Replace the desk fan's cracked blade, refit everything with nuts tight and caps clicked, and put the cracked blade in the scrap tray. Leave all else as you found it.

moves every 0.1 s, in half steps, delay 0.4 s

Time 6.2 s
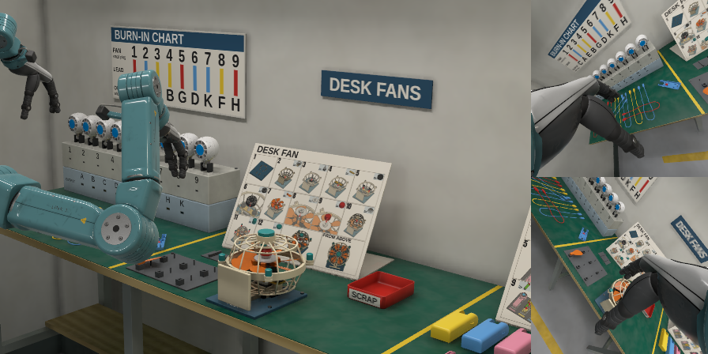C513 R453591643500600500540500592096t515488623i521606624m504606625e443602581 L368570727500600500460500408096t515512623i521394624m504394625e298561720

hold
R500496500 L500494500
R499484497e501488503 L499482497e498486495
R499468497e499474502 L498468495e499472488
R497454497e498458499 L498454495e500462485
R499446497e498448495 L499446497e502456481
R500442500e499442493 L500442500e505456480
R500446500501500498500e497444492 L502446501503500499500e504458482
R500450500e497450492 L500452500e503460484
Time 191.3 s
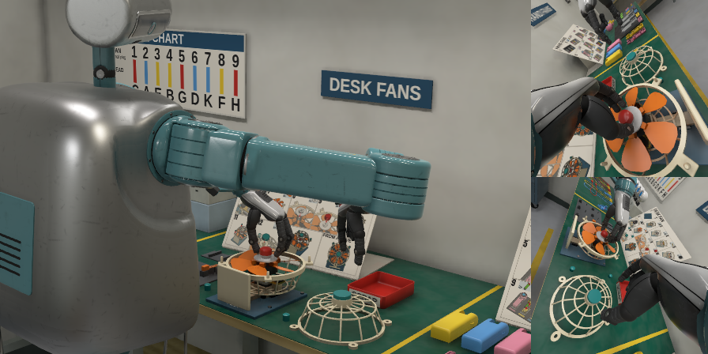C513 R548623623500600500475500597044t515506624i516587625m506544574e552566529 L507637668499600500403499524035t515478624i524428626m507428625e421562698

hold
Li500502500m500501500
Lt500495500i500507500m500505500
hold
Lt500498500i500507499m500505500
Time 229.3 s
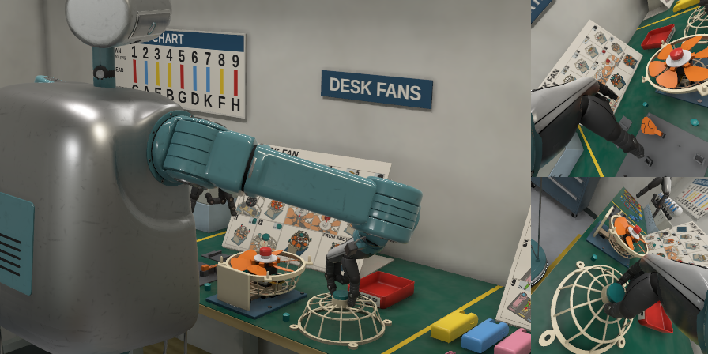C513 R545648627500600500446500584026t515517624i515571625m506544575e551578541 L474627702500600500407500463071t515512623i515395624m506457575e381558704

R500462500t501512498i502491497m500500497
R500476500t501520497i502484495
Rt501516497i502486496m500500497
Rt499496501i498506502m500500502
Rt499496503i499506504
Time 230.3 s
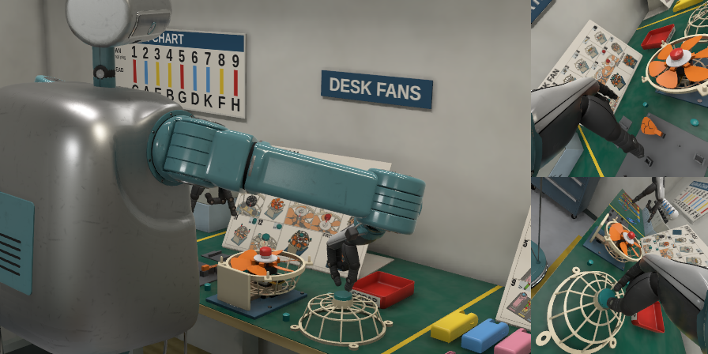C513 R545641627500600500446500584008t515528625i516560625m506544574e552575540 L474627702500600500407500463071t515512623i515395624m506457575e381558704

hold
hold
Ri500503500
hold
hold
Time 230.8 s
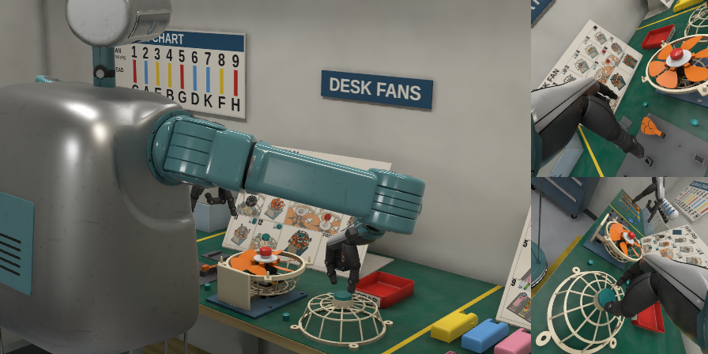C513 R545641627500600500446500584032t515515625i515580626m506544574e552575540 L474627702500600500407500463071t515512623i515395624m506457575e381558704

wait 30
R502514496
R502530495500498500500
R502538495
R501534498
R500520500
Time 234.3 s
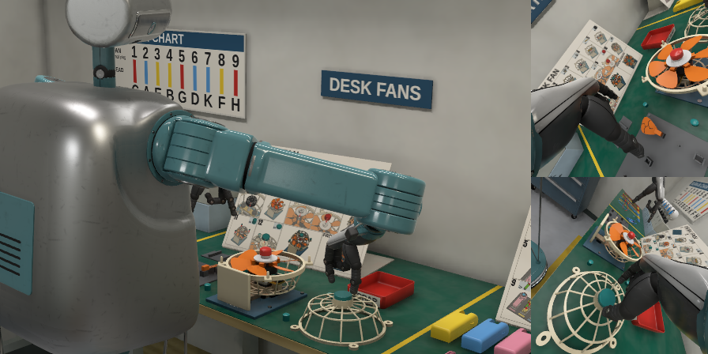C513 R545642626500600500446500584037t515511625i515582626m506544574e552575540 L474627702500600500407500463071t515512623i515395624m506457575e381558704

hold
hold
Rt500504500i500498500
Rt500506500i500496500
Ri500496500
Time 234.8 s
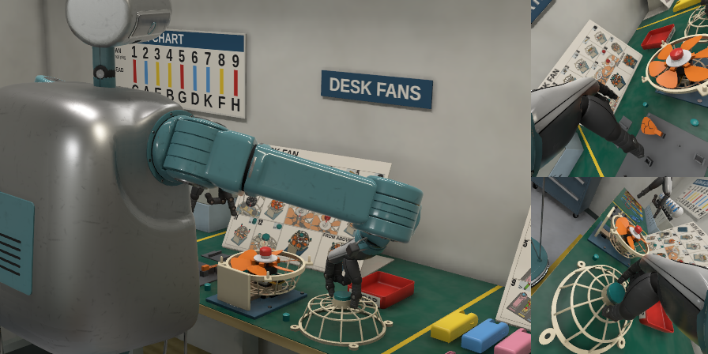C513 R545649626500600500445500584037t515512625i515582626m506544574e551578540 L474627702500600500407500463071t515512623i515395624m506457575e381558704

Rt500504500i500495500
Rt500504500i500495500
Rt500504500i500494500
Rt500504500i500494500
Rt499499500i500493500
Ri500493500
Ri500493499
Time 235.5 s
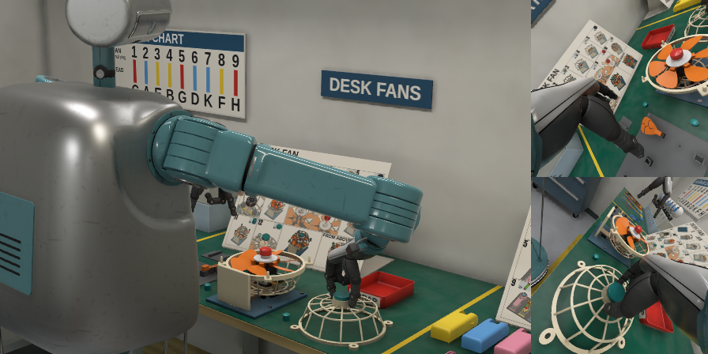C513 R545648626500600500445500584027t515518625i515576626m506544574e552578540 L474627702500600500407500463071t515512623i515395624m506457575e381558704

R501500498i500492499
R501490498i500492499
R500476500t501508499i501493499m500500499
R499464502t501517497i502489497m500500497
R499462502t502522495i503485495
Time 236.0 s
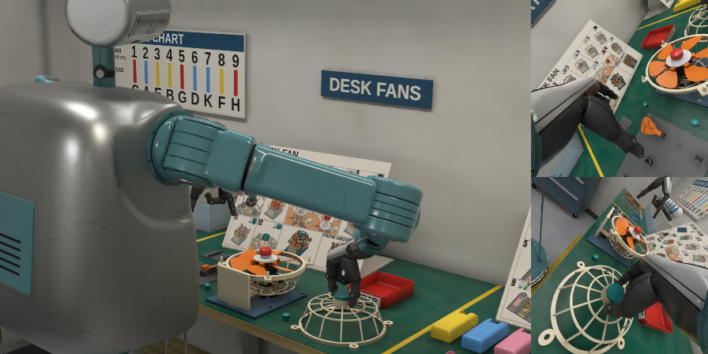C513 R545648626500600501445500584025t515517625i515570626m506544574e552578540 L474627702500600500407500463071t515512623i515395624m506457575e381558704

R500476500t502520496i503484495m500500497
R502490501t501520496i502482495m500500497
Rt501519496i502481494m500500497
Rm500500497
hold
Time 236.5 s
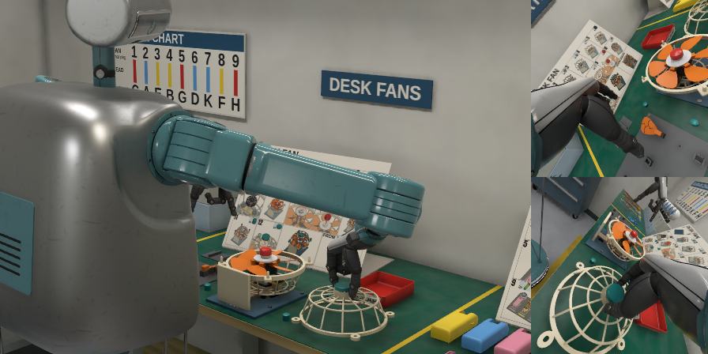C513 R545641626500600500445500584022t515519624i515568626m506544572e552575539 L474627702500600500407500463071t515512623i515395624m506457575e381558704

Ri503481495m500500497
hold
Rm500500497
hold
hold
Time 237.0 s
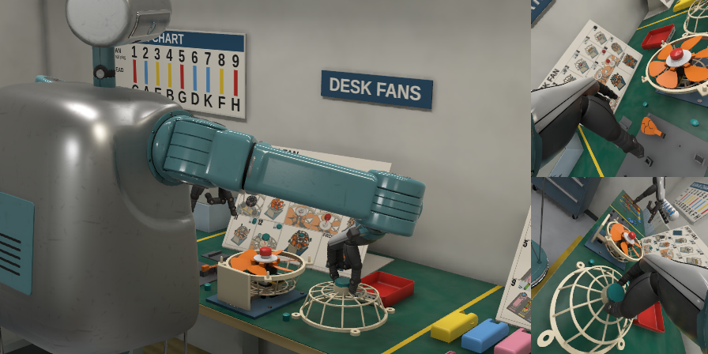C513 R546641626500600500445500584022t515519624i515568625m506544567e552575539 L474627702500600500407500463071t515512623i515395624m506457575e381558704

Rt502519496m500501498
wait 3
R500496500
R497480501e504486502
R496458505
R486436516
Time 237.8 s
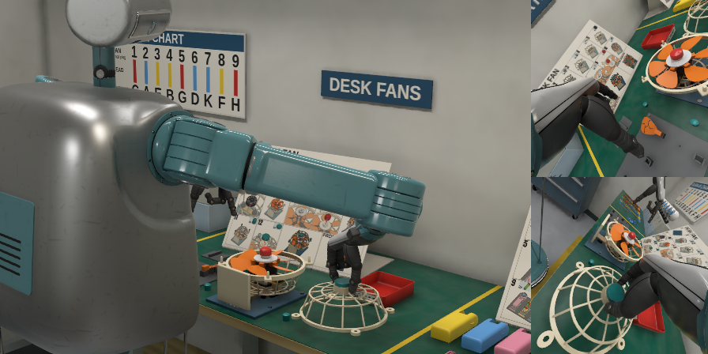C513 R546641626500600500445500584022t515519624i515568626m506545563e552575539 L474627702500600500407500463071t515512623i515395624m506457575e381558704

R474422528
R459424543
R448434556
R440448565e502478563
R436460570499500502500e499476574
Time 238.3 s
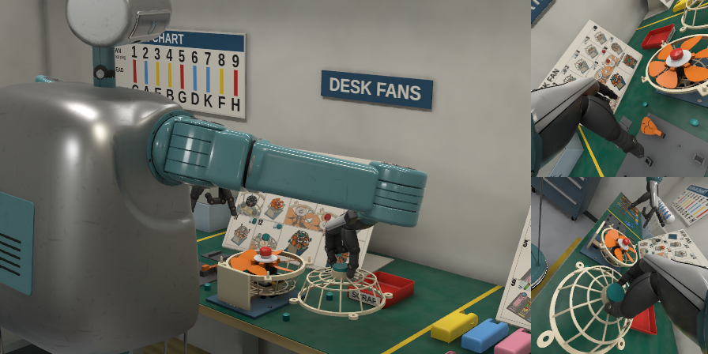C513 R543629629500600500445500584022t515519624i515568626m506545562e553570540 L474627702500600500407500463071t515512623i515395624m506457575e381558704

R432472572e494488576
R430482573e489496578
R429492575e483496582
R429502575
R431512574
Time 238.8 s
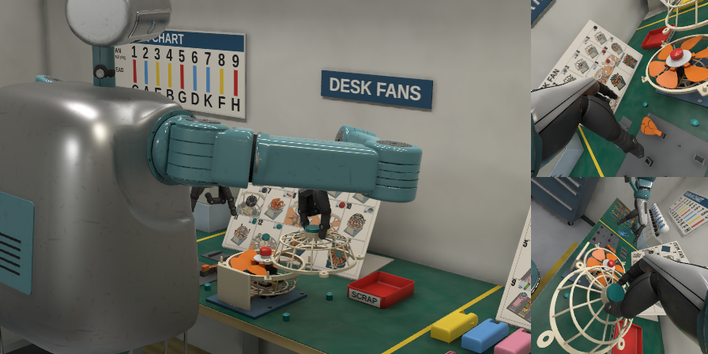C513 R527616646500600499445500584022t515519624i515568626m506545562e554565557 L474627702500600500407500463071t515512623i515395624m506457575e381558704

R437522566
R454530549
R471530531503502499500
R487520514
R497508503
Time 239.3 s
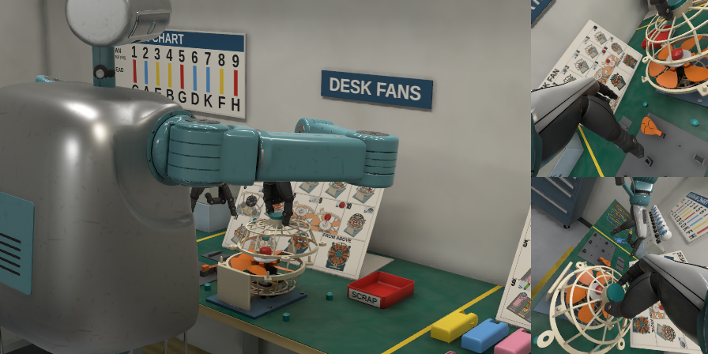C513 R509618665500600499445500584022t515519624i515568626m506545562e547566578 L474627702500600500407500463071t515512623i515395624m506457575e381558704

hold
hold
hold
hold
hold
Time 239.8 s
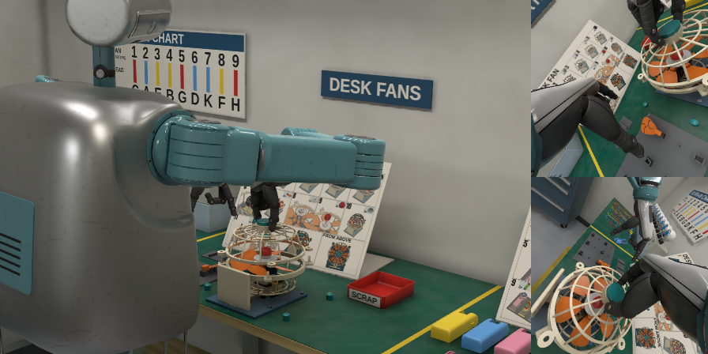C513 R506622669500600500446500584022t515519624i515568626m506545562e544569583 L474627702500600500407500463071t515512623i515395624m506457575e381558704

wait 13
Rt503519496
hold
hold
hold
hold
hold
hold
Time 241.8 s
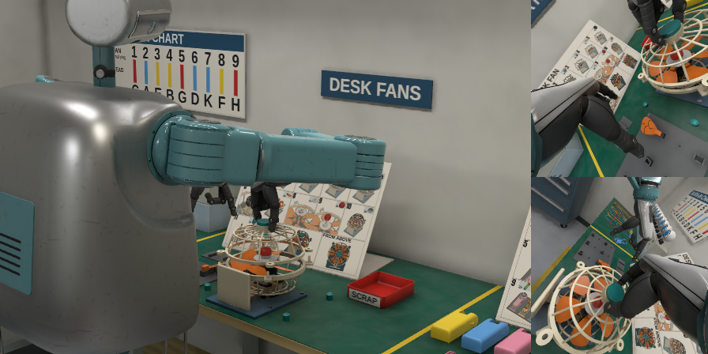C513 R506622669500600500446500584023t516519624i515568626m506545562e545569582 L474627702500600500407500463071t515512623i515395624m506457575e381558704

hold
hold
hold
hold
Rt500519496i502481494
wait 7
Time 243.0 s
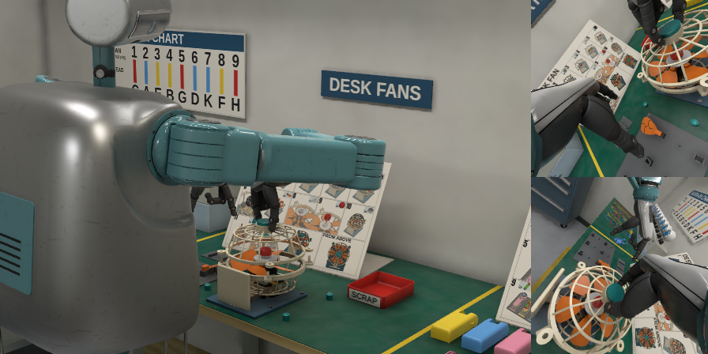C513 R506622669500600500446500584023t516519624i515568626m506545562e545569582 L474627702500600500407500463071t515512623i515395624m506457575e381558704

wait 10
Rt499519496
hold
hold
hold
hold
R500506500
R502512501500502500500
R502518501
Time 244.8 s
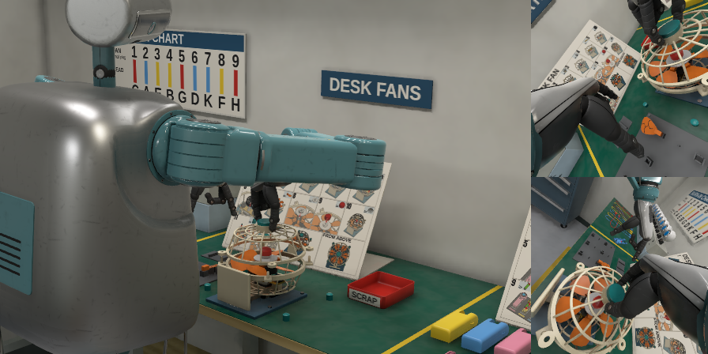C513 R506622669500600500446500584022t514519624i515568626m506545562e545569582 L474627702500600500407500463071t515512623i515395624m506457575e381558704

R500520500
R498522499e499504502
R501528498
R502528496t502520496
R502528496
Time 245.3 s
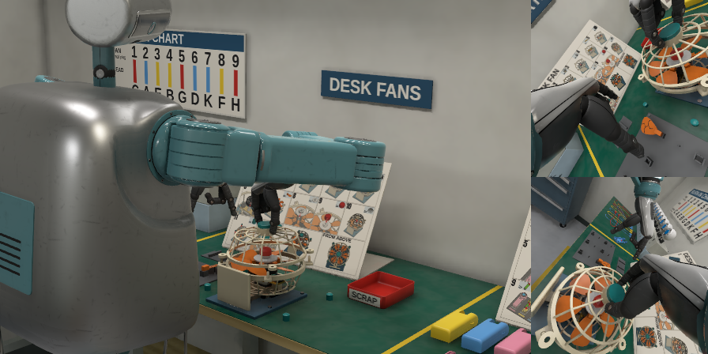C513 R506625669500600501447499585023t514518624i515567625m506545562e544570582 L474627702500600500407500463071t515512623i515395624m506457575e381558704

R502528496494500499500
hold
hold
hold
hold
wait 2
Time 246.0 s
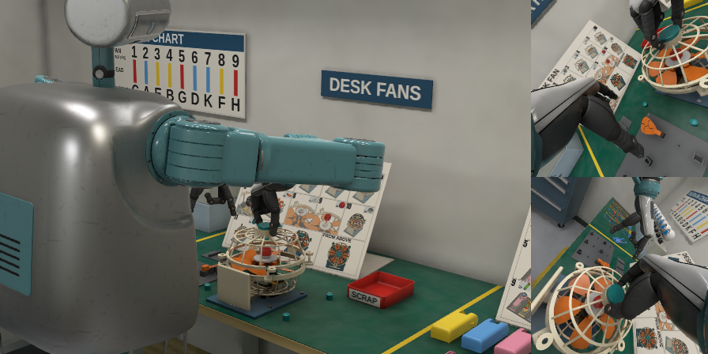C513 R506625670500600502447498585024t514517624i515566625m506545562e545570582 L473627702500600500407500463071t515512623i515395624m506457575e381558704

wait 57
R502510496
R502496496494502499500
R500492500496508498500
R497490503500514500500
R497492503
R500496500500504500500
hold
hold
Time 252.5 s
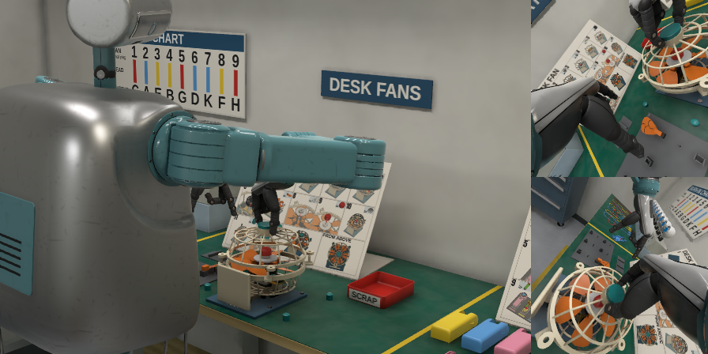C513 R506623669500600500451500587023t514517624i515567625m506545562e545568583 L474627702500600500407500463071t515512623i515395624m506457575e381558704

hold
hold
hold
hold
hold
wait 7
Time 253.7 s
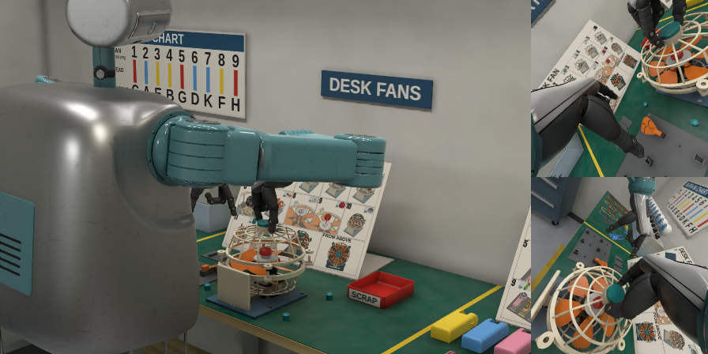C513 R506623669500600500453500588023t514517624i515567625m506545562e545568582 L474627702500600500407500463071t515512623i515395624m506457575e381558704

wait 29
R500504500
R501508498
R501512498
R501512498
R500514500
R500514500
R500516500
R500514500
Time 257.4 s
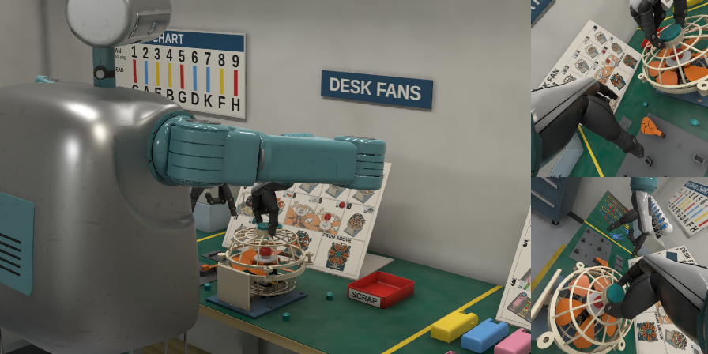C513 R506625669500600500453500588023t514517624i515567625m506545562e545569582 L474627702500600500407500463071t515512623i515395624m506457575e381558704

R500508500
hold
hold
hold
hold
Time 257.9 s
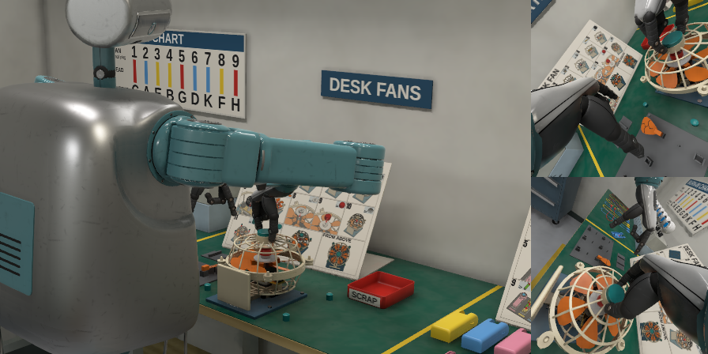C513 R506628669500600501453499588023t514517624i515566625m506545562e544571582 L474627702500600500407500463071t515512623i515395624m506457575e381558704

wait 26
R500504500t501518497i503484495
Rt500508499i501493498
Rt500499500i500501500
hold
Rt500499500i500502500
Rt500499500i500502500
Rt500497500i500504500
Rt501495500i500511501m500499505
Rt501497500i501513501m500499506
Rt501501500i501512500m500501507
Rt500504500i500505500m500500506 Lt500499500i500504501
R500496500i500499500m500500505 L509512500500498500500t500494502i500512502
R500490500i500496500m500499504 L525530498501496498500t500489501i500517501
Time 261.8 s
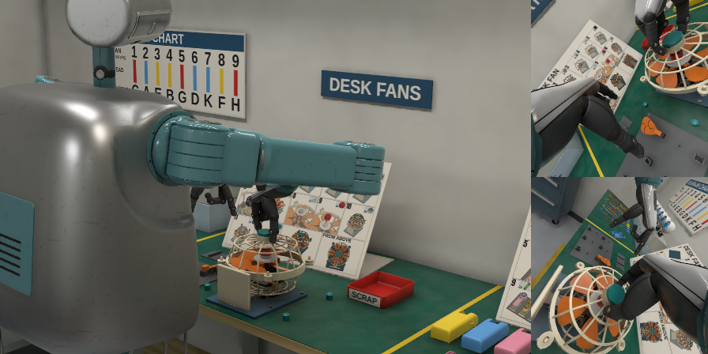C513 R506629669500600501453499588033t515512624i515575625m506544565e544571582 L474627702500600500407500463071t515512623i515395624m506457575e381558704

R500482500t500501500 L545552498502494496500t500485501i500514501
R500478500 L561570501502492495500i500512500
R502470490500514500500 L565582501503492493500t500490500i500512500
R508462477500530500500e519466473 L564586500505492494500t500489500i500511500
R515464456502544501500 L554576498505492494500t500489500i500512500
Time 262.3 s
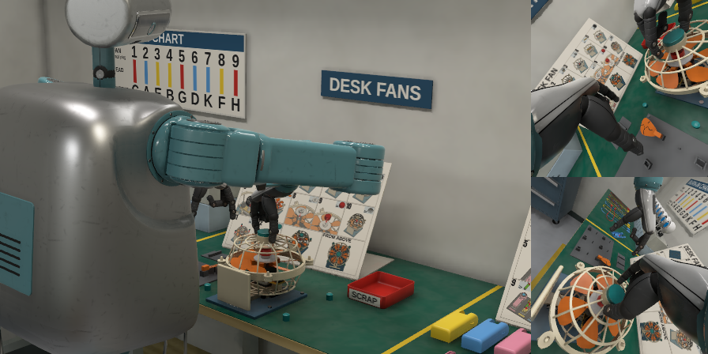C513 R506628669500600500453500588032t515515624i515580625m506544573e545570582 L477631702501600500408501461056t515504625i515409625m506457574e387562704

R520478437502554501500 L536562499502494495500t500490500i500511500
R523496425502558501500t500506500i499493500 L518540499502496496500t500491500i500506500e522526490
R523510425504560502500t500511500i499489500 L506518501t500491500i500504500
R521526428502560501500t500503500i500497500 Lt500497500
R522540433503560499500i500499500 Lt501494499i501511498m500500499
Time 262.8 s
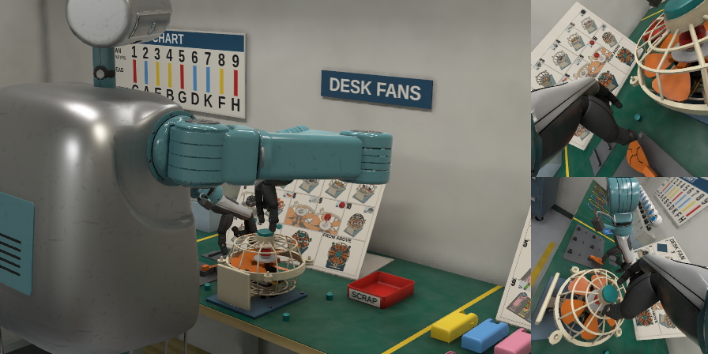C513 R508620663500600501475499597031t515515624i516579625m506543574e549564573 L492651702506600503411506455030t515487625i515426626m506457574e402577701

R518552440503560499500t500502500i500496500 Lt500497500i500501500m500499500
R514562449503560499500t500504500i500495500 L500500500t500494499i500504499
R512570459501558498500t500505500 Lt499498500i499495501m500500501
R510574469501558498500t500503499i500496499e479558517 Li499497500
R506578476501560498500t501509498i501490498m500500498e472560527
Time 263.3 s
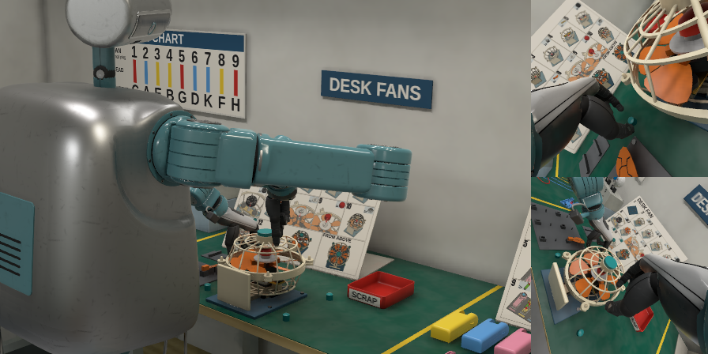C513 R514625644501600504528496596023t515520624i515572625m506543574e552573560 L494655702507600503411508454015t516477624i516436625m506457574e403578700

R503580484502560496500t500499500i500499500m500500501e464566532 Li500499500
R500574489502552496500t501504499i501496499m500500499e462562531
R501562494501544498500t499498501i499505501m500500501
R501540498501528498500t500499501
Ri499504501
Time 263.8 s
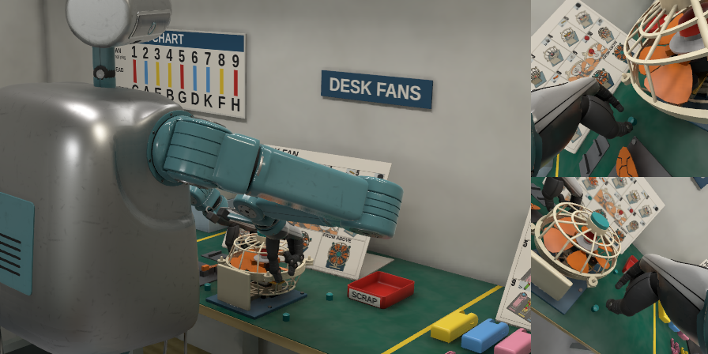C513 R516644635504600504573494568010t516528623i516563624m507543573e546589564 L494655702507600503411508454014t515474624i515433625m506457575e403578700

hold
R500500500500500500500
hold
R500506500 L500504500
R501518498 L500518500
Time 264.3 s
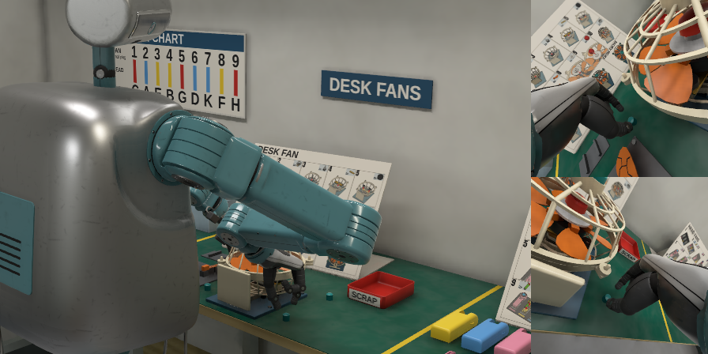C513 R517655634507600504588492546014t515526625i515567625m507543574e541596568 L494655702507600503411508454015t515474624i515433625m506457575e403578700

R499530497 L500530500
R501534498 L500532500
R500528500 L500526500
L500516500
R500504500
hold
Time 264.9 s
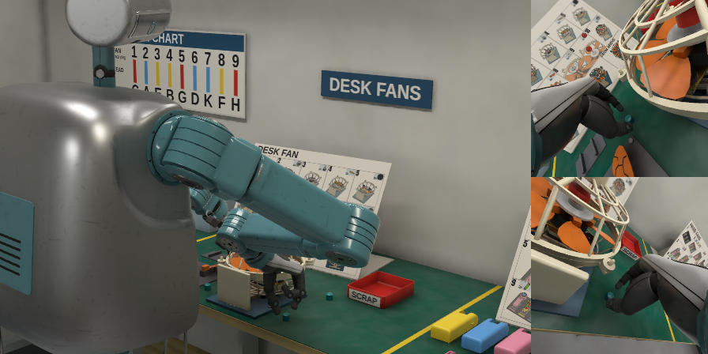C513 R517659633507600504588492546014t515526625i515567625m507543574e539598567 L494659702507600503411507454015t515474624i515433625m506457575e404581699

Rt500505500i500496500 Lt501496500i500504500
Rt500506500i500495500 Lt501495500i500505500
Rt500506500i500494500 Li500505500
Rt501507500i501494500 Lt500495500i500505500
Rt501506500i501494500 Lt500496500i500505500
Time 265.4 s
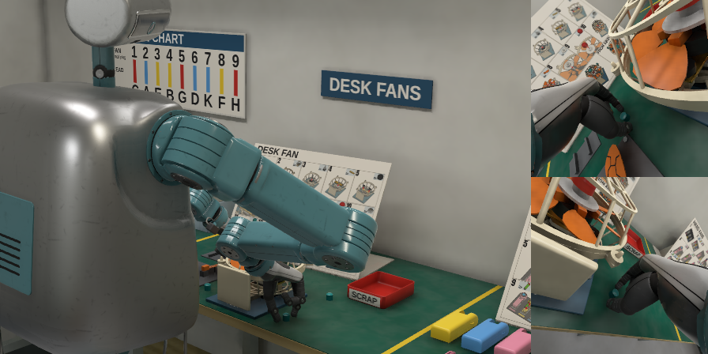C513 R516661633507600504588492546013t515527625i515566626m507543574e539599567 L494661702507600503411508454014t515474624i515433625m506457575e404582699

Rt501507499i501494500 Lt500495500i500505500
Rt500504498i500498499 Lt500495500i501506500
Rt501509497i501494497m500500499 Lt500498499i500502499
Rt501513496i502490496m500500497 Lt501493498i501506498m500500498
Rt501514496i502488496 Lt501489496i501510496m500500497
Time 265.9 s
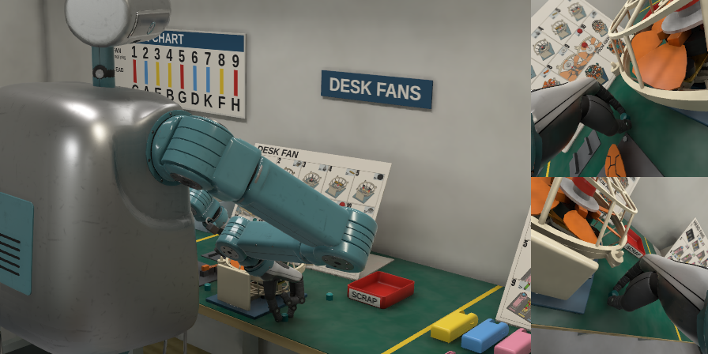C513 R516661633507600504588492546005t515531625i516559626m507543574e539599567 L494661702507600503411507454005t515469625i516440626m506457575e405582699

Rm500500497 Lt501487496i502511496
Rm500500497 Lt501487496i502511496m500500497
R502496501m500500497 L500494500t501488497m500500497
R502478501m500500497 L500476500m500500497
R500464500e511482505 L502462501m500500497
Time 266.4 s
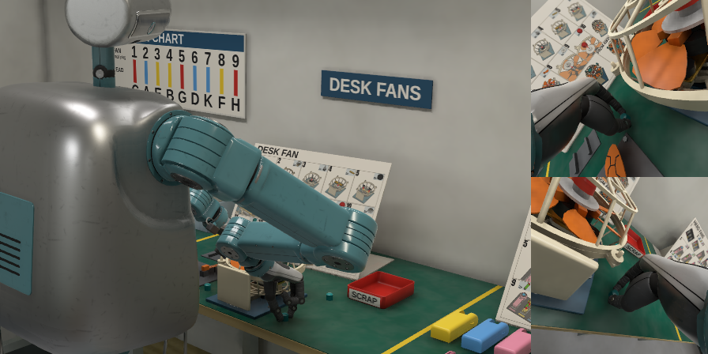C513 R516661633507600504588492546002t515533624i516558625m507544571e539599567 L494662702507600503411507454002t515467624i516443625m506456572e404582699

R500472500m500500497 L499472502
L500490500m500500497
hold
Rm500500497 Lm500500497
hold
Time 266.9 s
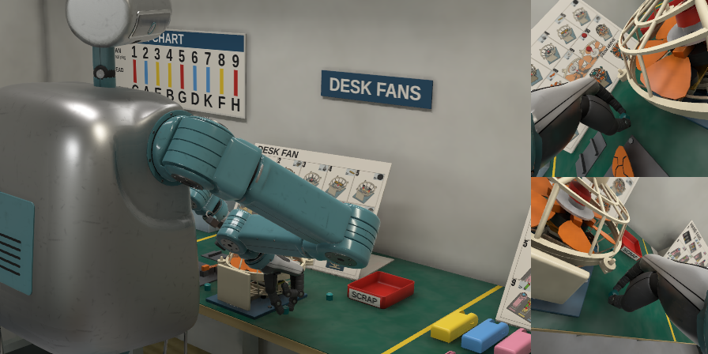C513 R517656633507600504588492546002t515534624i516558625m507544567e540597568 L494656702507600504411508454002t515467624i516443625m506456568e403579700

R500486500500502500500 L502488501500504500500t502488496m500500497
R497470501500504500500m500501499 L503468499500510500500
R492448507500508500500 L510444493500520500500e497452512
R484430515500512500500 L518428484500528500500e506438511
R475424526500514500500 L531426475500532500500e521436507
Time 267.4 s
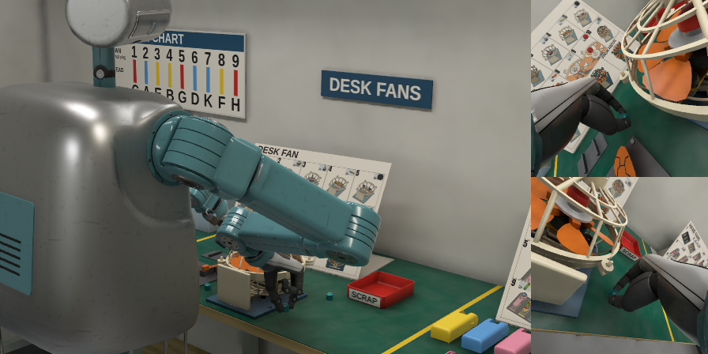C513 R517655633507600504589492546002t515534624i516558625m507544563e540596568 L494655702507600503411507455002t515467624i516443625m506456565e403578700

R466432535498514499500e479478570 L542434464500532500500
R464456536498510499500e479472572 L544456465500528500500
R468482532500508500500e481474557 L537482471500520500500
R480500520e487486534 L522500481498512499500
Re493494515
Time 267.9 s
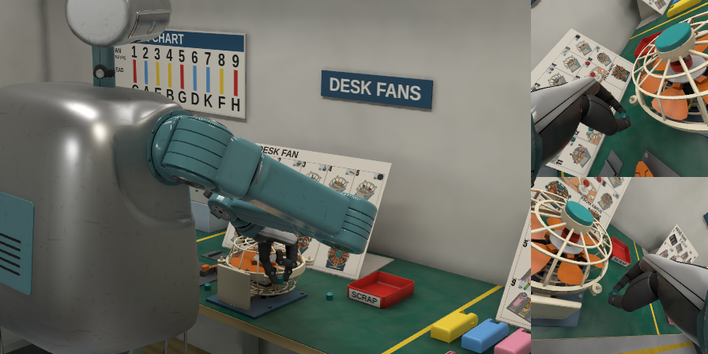C513 R513641637507600503592492538003t515534624i516558625m507545563e539594574 L499640698508600502404508475002t515466624i516442625m506456563e404567702

hold
L500500500
hold
L501502498t503489497m500499499
R500504500e501494503 L502506496
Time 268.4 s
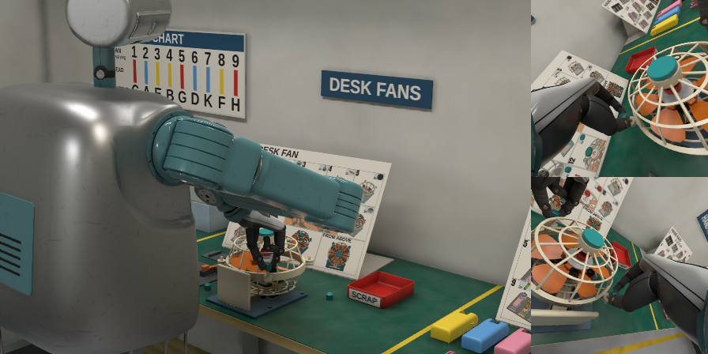C513 R507637643508600503594492533003t515534624i516558625m507545563e535589586 L505637693508600501401508487002t515466624i516442625m506456563e411562701

R500508500e501490503 L502510496
R502514501t503512497e500490504 L501514498
R500514500e500492504 L500514500
R500508500 L500510500
hold
hold
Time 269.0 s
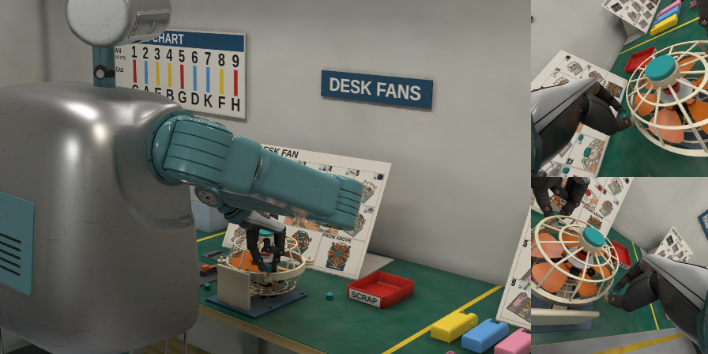C513 R507638643508600503594492533003t515534624i516558625m507545563e536588587 L506638692508600501401508487003t516467624i516442625m506455562e412563701

Rt501511496i502489496 Lt501490497i501510497
Rt500505499i500495499 Lt501495499i501505499
Rt500499500i500501500 Lt500501500i501500500
Rt500499500 Li500499500
Rt500498500i500502500 Lt501502500i500498500
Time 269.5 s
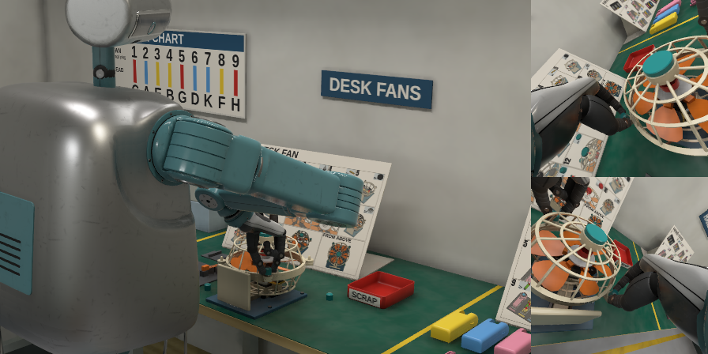C513 R507639643508600503594492533003t516534625i516558625m507545563e536587587 L506640692508600501401508487003t516467624i516443625m506455562e412564701

Ri500502500 Lt500502500
Rt500496500i499504500 Lt500504500i499496500
Ri499505500m500499505 Lt500503500i499495500m500500502
Rm500499504 Lt500501500m500503504
Rt500499500m499499508 Lm500500505
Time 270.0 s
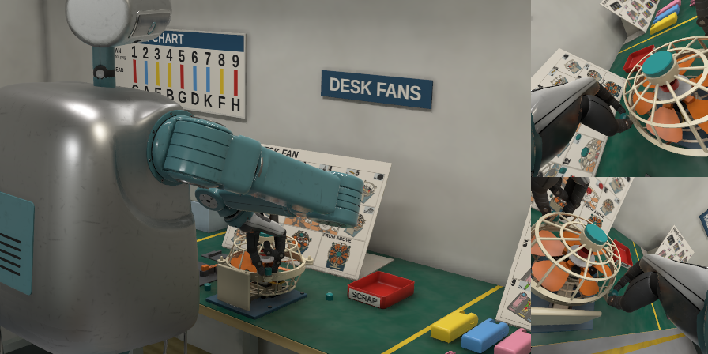C513 R508639643508600503594492533007t515531625i516560626m507545563e536587587 L506640692508600501401508487007t516469624i516440626m506455562e412564701

Lm500502505
Rm500501504 Lm500500507
Rm500500502 Lm500500505
R500492500t500501500m500500502 L500492500m500499504
R500482500m500500502e504482506 L500480500
